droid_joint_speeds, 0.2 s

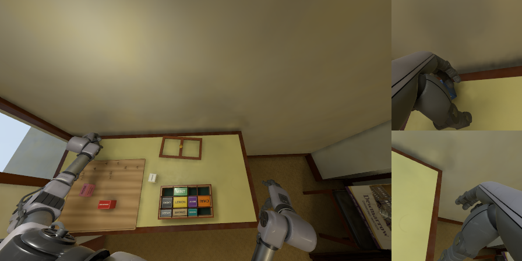R joints -18 0 137 0 -82 0, 350 -270 1103, 0 0 -100, 100 0 0, 96, tips 15 -12 123, 26 105 124, 5 106 125, -16 106 122, -40 102 103. L joints -11 50 63 25 -34 53, 327 744 963, 0 0 -100, -59 -81 0, 56, tips 15 -12 124, 24 -83 126, 5 -82 126, -11 -40 66, -27 -38 59. Torso joints 688. Base. Camera 221 22 1783, 44 16 -88, 34 -94 0

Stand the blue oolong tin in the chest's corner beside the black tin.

[0.00, 0.00, 0.00, 0.00, 0.00, 0.00, 0.00, 0.000, 0.000, 0.000, 0.000, 0.000, 0.000, 0.000, 0.000, 0.000, 0.000, 0.000, 0.000, 0.000, 0.000, 0.000, 0.00, 0.00, 0.00, 0.00, 0.00, 0.00, 0.42, 0.000, 0.000, 0.000, 0.000, 0.000, 0.000, 0.000, 0.000, 0.000, 0.000, 0.000, 0.000, 0.000, 0.000, 0.000, 0.000, -0.031, 0.244, 0.00]
